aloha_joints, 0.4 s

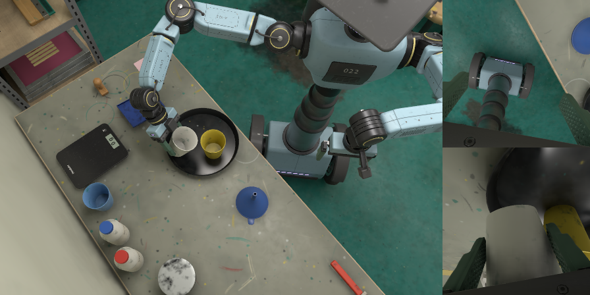R joints 48 101 -59 92 -49 66 -91, 356 -535 110, 33 46 -83, -92 35 -17, 70. L joints 120 3 -92 73 -61 98 -109, 420 -40 303, 0 0 -100, 0 -100 0, 110. Torso joints 297. Camera 811 -337 1298, -36 -4 -93, -12 99 0
[2.091, 0.060, -1.610, 1.278, -1.068, 1.711, -1.898, 1.00, 0.832, 1.768, -1.026, 1.599, -0.860, 1.152, -1.583, 0.64, 0.297]

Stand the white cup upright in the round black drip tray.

[2.091, 0.061, -1.610, 1.279, -1.069, 1.711, -1.898, 1.00, 0.837, 1.834, -1.269, 1.520, -0.466, 1.266, -1.878, 0.62, 0.297]
